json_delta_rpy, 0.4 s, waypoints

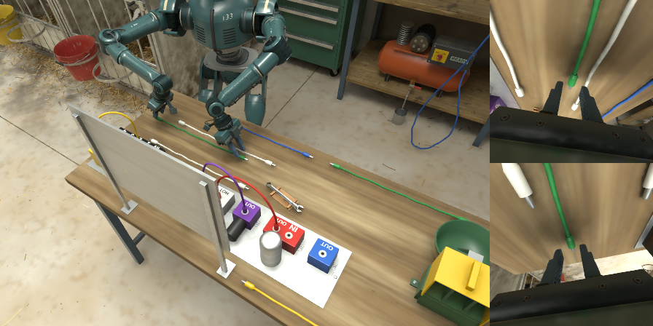R 410 -210 865, -15 -39 -91, 93 -36 0, 30. L 564 196 863, 14 40 -90, -94 35 1, 30. Base. Camera 1458 495 1889, -62 -19 -76, -23 97 -6

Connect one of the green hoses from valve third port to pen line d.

{"right": {"position": {"x": -0.1, "y": -0.8, "z": -30.2}, "rotation": {"roll": 0.1, "pitch": -0.2, "yaw": 0.0}}, "left": {"position": {"x": 0.6, "y": 1.5, "z": -31.1}, "rotation": {"roll": -0.1, "pitch": -0.5, "yaw": 0.2}}, "base": {"forward": 0.0, "left": 0.1, "turn_left": 0.0}}
